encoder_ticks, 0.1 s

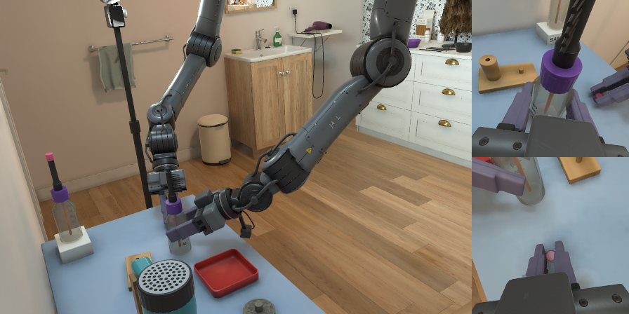R joints -2 21 -20 70 -32 -15 2, 421 -175 20, 43 48 -76, 74 -67 0, 15. L joints 18 3 -46 43 -19 13 4, 484 -77 61, 49 -76 -43, -84 -54 0, 49. Torso joints 742. Base. Camera 979 565 555, -69 -62 -39, -64 76 -8
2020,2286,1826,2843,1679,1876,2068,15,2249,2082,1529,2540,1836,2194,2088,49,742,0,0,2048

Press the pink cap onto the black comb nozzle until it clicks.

2019,2287,1826,2844,1679,1876,2068,0,2249,2082,1529,2540,1836,2194,2088,41,742,0,0,2048
